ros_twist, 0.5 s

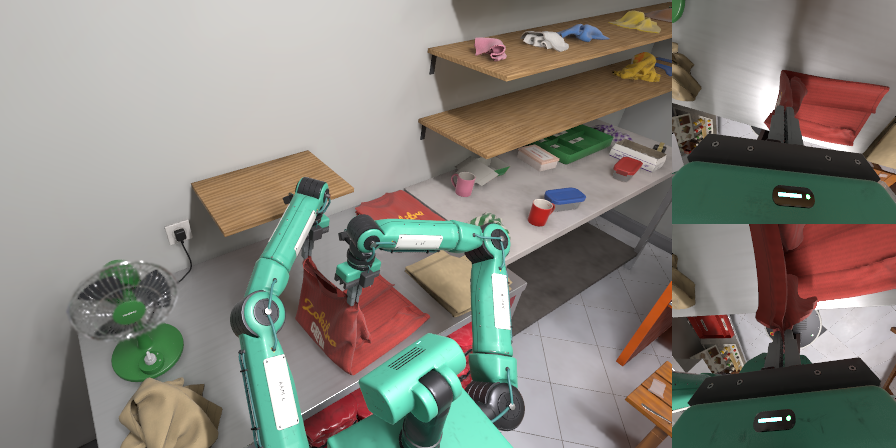R 423 -62 1143, -3 14 -99, 14 -98 -15, 4. L 643 -32 1144, -1 13 -99, 14 -98 -13, 2. Base. Camera -215 341 1974, 69 -38 -61, -48 -88 1

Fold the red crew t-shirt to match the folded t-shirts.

right_twist: {linear: {x: -0.011, y: 0.058, z: 0.001}, angular: {x: 0.01, y: -0.01, z: 0.01}}
right_gripper: {position: 0.001}
left_twist: {linear: {x: -0.012, y: 0.062, z: 0.001}, angular: {x: 0.00, y: 0.00, z: 0.02}}
left_gripper: {position: 0.002}
cmd_vel: {linear: {x: 0.011, y: -0.050}, angular: {z: -0.009}}
